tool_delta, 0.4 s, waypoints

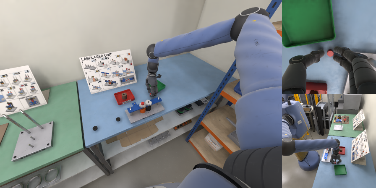R 80 653 690, 0 100 0, 44 0 -90, 27, tips 0 -25 176, 15 25 178, -15 25 177. Base. Camera 674, 0 70 72, 100 0 0

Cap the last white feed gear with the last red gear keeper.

R500500499500500500487t500507498i500493498m500494499 B500500500
